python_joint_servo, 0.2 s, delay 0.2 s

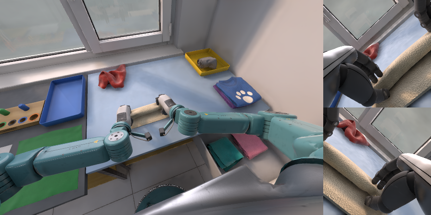R joints 44 44 -66 128 -14 -73 76, 517 -136 735, 41 7 -91, 91 4 42, 27, tips 15 28 124, 21 70 124, 4 70 124. L joints 71 23 -96 117 -8 -90 95, 517 19 735, 41 -7 -91, -91 5 -41, 26, tips 15 -27 124, 21 -69 125, 4 -67 125. Torso joints 163. Base. Head -20 54. Camera 202 -25 1204, 55 -20 -81, -34 -94 0
right.servo_j([0.774, 0.763, -1.154, 2.240, -0.246, -1.275, 1.325])
right.gripper.move(0.027)
right.move_thumb(0.015, 0.028, 0.124)
right.move_index(0.021, 0.070, 0.124)
right.move_middle(0.004, 0.070, 0.124)
left.servo_j([1.241, 0.398, -1.668, 2.045, -0.144, -1.572, 1.650])
left.gripper.move(0.026)
left.move_thumb(0.015, -0.027, 0.124)
left.move_index(0.021, -0.069, 0.125)
left.move_middle(0.004, -0.067, 0.125)
torso.move(0.163)
base.move(0.000, 0.000, 0.000)
head.move(-0.351, 0.951)

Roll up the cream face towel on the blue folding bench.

right.servo_j([0.875, 0.735, -1.094, 2.231, 0.114, -1.395, 1.209])
right.gripper.move(0.011)
right.move_thumb(0.016, 0.042, 0.121)
right.move_index(0.021, 0.064, 0.124)
right.move_middle(0.004, 0.067, 0.124)
left.servo_j([1.273, 0.397, -1.539, 2.031, 0.176, -1.559, 1.547])
left.gripper.move(0.015)
left.move_thumb(0.016, -0.037, 0.122)
left.move_index(0.021, -0.066, 0.124)
left.move_middle(0.004, -0.064, 0.124)
